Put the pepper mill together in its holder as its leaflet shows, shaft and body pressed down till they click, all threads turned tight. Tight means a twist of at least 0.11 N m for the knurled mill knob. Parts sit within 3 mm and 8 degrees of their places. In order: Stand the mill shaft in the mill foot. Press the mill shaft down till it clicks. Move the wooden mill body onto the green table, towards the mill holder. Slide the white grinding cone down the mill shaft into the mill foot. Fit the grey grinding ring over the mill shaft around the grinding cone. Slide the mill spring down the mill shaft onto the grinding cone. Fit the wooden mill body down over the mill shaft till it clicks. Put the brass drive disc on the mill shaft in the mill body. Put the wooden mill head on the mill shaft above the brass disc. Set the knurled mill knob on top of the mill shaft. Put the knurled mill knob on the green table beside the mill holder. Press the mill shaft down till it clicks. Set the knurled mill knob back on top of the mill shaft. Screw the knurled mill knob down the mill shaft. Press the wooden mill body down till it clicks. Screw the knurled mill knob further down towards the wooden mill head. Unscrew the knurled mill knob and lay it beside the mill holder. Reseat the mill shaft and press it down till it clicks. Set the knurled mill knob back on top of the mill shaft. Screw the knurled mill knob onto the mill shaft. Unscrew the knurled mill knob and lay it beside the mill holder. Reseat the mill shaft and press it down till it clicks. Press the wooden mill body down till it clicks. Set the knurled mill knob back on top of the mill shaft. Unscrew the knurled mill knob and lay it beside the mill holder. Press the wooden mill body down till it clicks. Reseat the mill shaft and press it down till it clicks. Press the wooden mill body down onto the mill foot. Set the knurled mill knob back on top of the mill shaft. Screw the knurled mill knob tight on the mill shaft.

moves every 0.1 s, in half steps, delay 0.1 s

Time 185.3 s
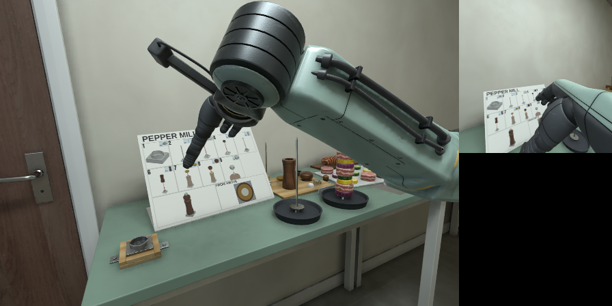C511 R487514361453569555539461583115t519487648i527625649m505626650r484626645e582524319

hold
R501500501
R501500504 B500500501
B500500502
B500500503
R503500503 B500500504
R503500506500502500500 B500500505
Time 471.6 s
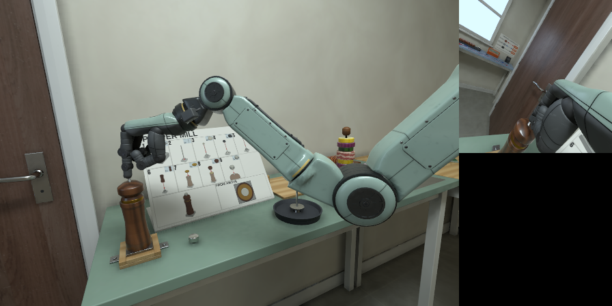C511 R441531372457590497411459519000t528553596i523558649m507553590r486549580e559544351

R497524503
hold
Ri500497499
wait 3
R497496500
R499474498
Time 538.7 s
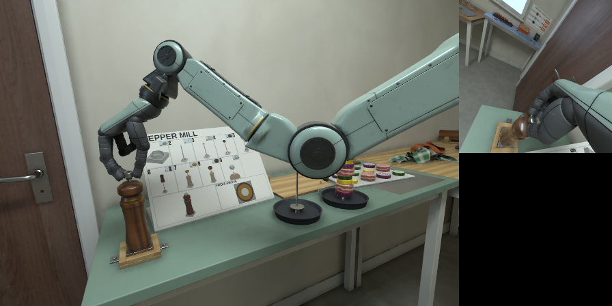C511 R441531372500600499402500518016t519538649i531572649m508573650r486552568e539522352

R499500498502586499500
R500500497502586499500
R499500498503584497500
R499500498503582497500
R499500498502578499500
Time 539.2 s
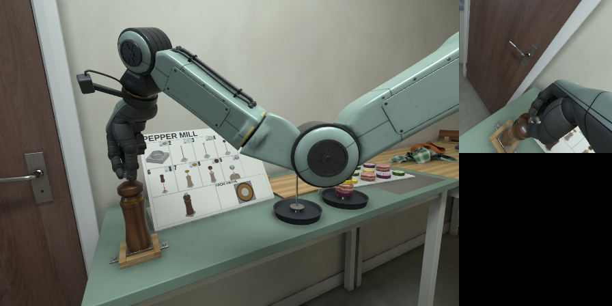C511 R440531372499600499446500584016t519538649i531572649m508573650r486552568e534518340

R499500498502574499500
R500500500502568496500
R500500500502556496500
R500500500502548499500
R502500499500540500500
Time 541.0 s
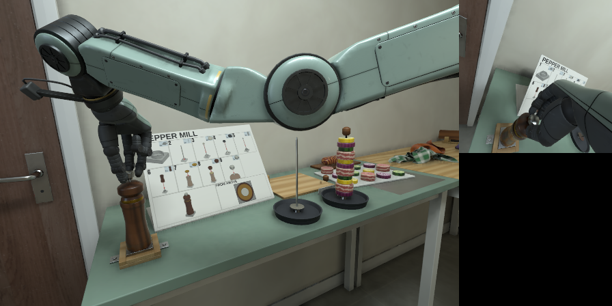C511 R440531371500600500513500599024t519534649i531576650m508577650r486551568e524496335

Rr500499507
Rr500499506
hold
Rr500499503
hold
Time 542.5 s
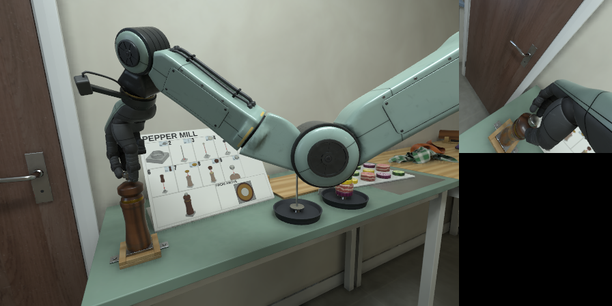C511 R441531371500600501422500563035t519529649i531582650m508583650r486548580e538522345

R498500501498412501500
R500500503498414501500
R501500502497416500500
R501498502497420500500
R500498503497424500500
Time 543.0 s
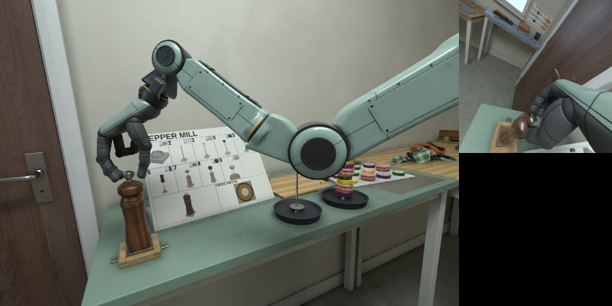C511 R441531372500600501401500485035t519529649i531582650m508583650r486548580e538518358

R498500501497426500500
R498500501497432500500
R500498500497444500500
R500498500497450500500
R502498499499460498500
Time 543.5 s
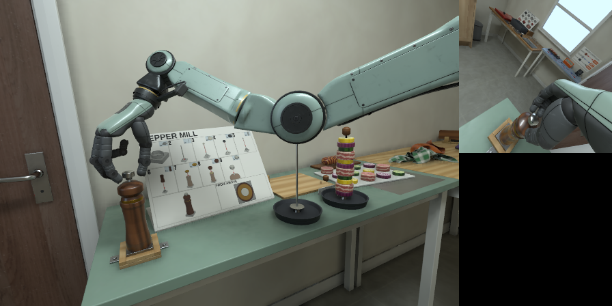C511 R440531372500600501426500433035t519529649i531582650m508583650r486548580e534504365

R503498500499480498500
hold
hold
hold
hold
Rt501503500i500498500m500497500
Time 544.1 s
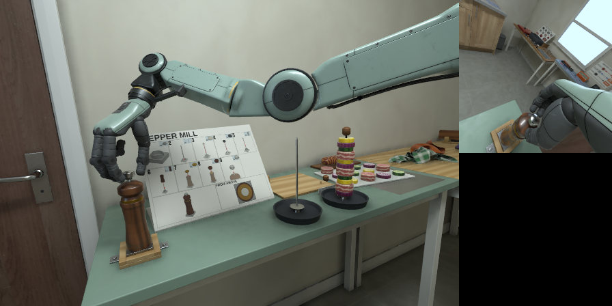C511 R441531372500600500440500420035t519529649i531582650m508583650r486548580e531496367

Rt501506500i500496500m500495500
hold
Rt500505500i500496500m500495500
Rt500504500i500496500m500495500
Rt500504500i500496500m500495500
Rt500504500i500496500m500495500
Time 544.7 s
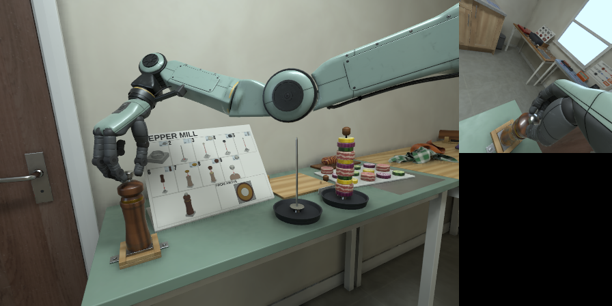C511 R441531372500600500440500420020t520537649i531576650m508575650r486548580e531496367

Rt500499500i500496500m501500500
Ri499496500
Rt500504499i499500500m500498499
Rt501512497i499499499m499494498r500500498
Rt501515497i499497499m499493498r501500496
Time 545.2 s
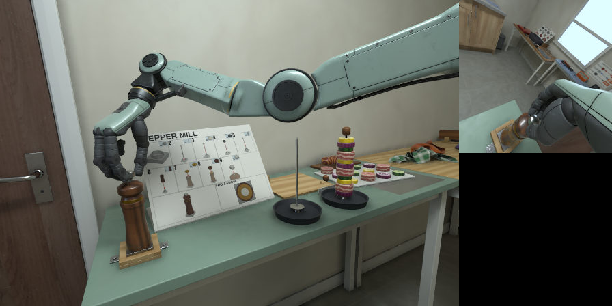C511 R441531372500600500440500420019t520536649i531573650m509575650r486548580e531496367

Rt500512497
Ri499495499r500500496
Ri499494498r500500497
Rm500493497r500500497
Rr500501497
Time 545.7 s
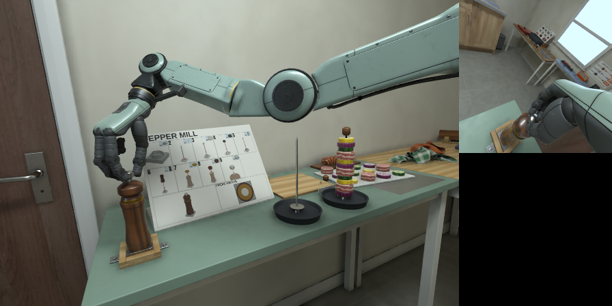C511 R441531372500600500440500420016t520539649i530574650m508574650r487548574e531496367

R500500500500508500500
R500500500500526500500m500494498r500501497
R500500500500540500500t500512497r500501497
R500500500500546500500t500514496m500493497r500501497
R502500499500556500500t500515495i499494498m500492497r500501498
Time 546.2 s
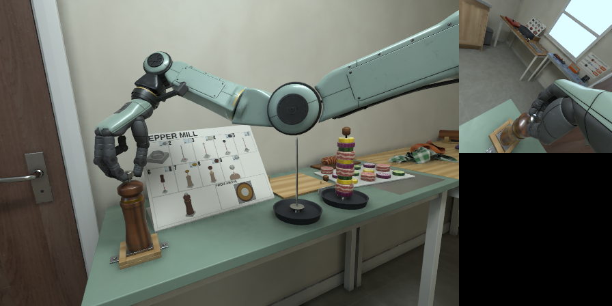C511 R441531372500600500423500436016t520538649i530573650m508574650r487550569e535507365

R500500497500566500500r500502499
R500500497502572499500
R502500499502578499500
R500500497502580499500
R499500498502582499500
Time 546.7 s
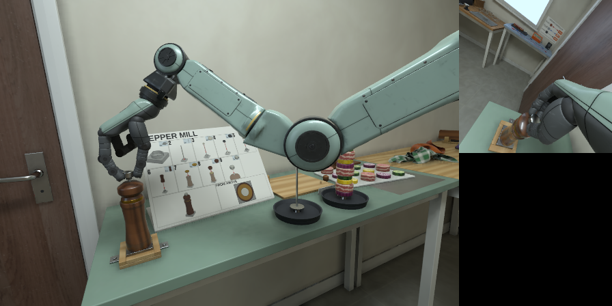C511 R441531372500600499400500499016t520539648i530573650m508574650r487552568e539522354

R499500498502586499500
R500500497502586499500
R500500497503586497500
R499500498503584497500
R499500498503580497500
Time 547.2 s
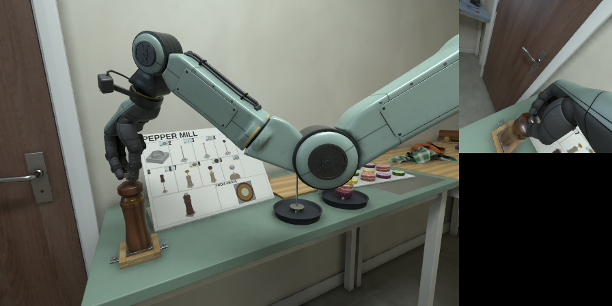C511 R441531372499600499431500573016t520539648i530573650m508574650r487552568e535520341

R499500498503576497500
R499500498502572499500
R500500497500564497500
R500500500500554497500
R500500500502548499500
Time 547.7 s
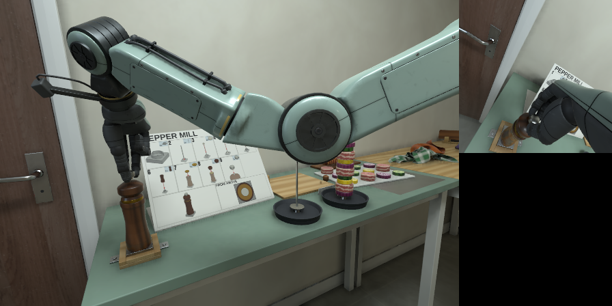C511 R441531371499600499487501599016t520539648i530573650m508574650r487552568e528507336

R502500499502534499500
hold
R500500500500502500500
hold
Rt500514496
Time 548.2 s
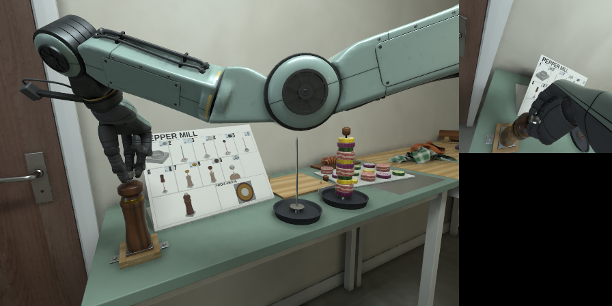C511 R441531371500600500513500599016t520539648i530573650m508574650r487552568e524496335

Rt500507498i500497499m500496498
Rt500499500i500501500m500499500
Rm500501500
hold
Rt500500499i500501500m500501500
Rt500499500i500502500m500502500
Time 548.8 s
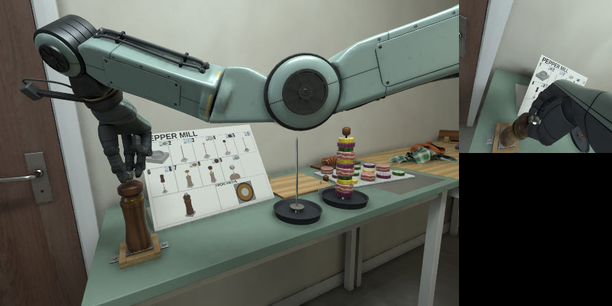C511 R441531371500600500513500599019t520537649i530575650m508575650r487552568e524496335

Rt500495500i500506500m500506500r500499501
Rt500492500i500508500m500510499r500498505
Rt500494500i500506500m500506499r500497508
Ri500502500m500502500r500497508
Rr500499506
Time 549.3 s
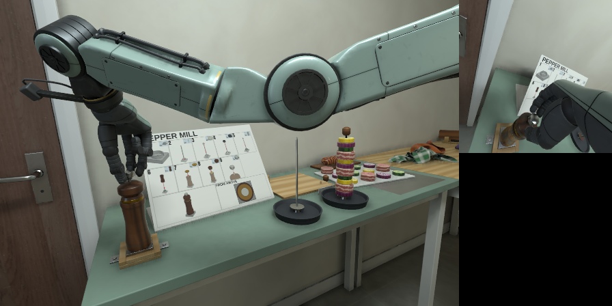C511 R441531371500600500513500599034t519530648i530583650m508584649r487549574e524497335

Rr500500504
hold
hold
R500500500500488500500r500500501
R500500500500468500500
